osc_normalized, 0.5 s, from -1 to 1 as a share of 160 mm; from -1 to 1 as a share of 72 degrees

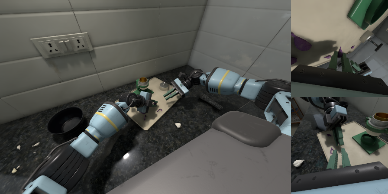R 499 -350 77, 13 85 -51, 98 -5 17, 13. L 511 -278 40, 6 -79 -61, 50 -50 70, 14. Base. Head -27 45. Camera 168 -37 513, 63 -32 -71, -46 -89 0

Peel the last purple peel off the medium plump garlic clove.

[0.004, 0.001, 0.003, 0.097, 0.597, -0.364, 0.76, -0.002, 0.003, -0.002, 0.051, -0.611, -0.472, 0.99, 0.000, 0.000, 0.000, 0.000, 0.000]
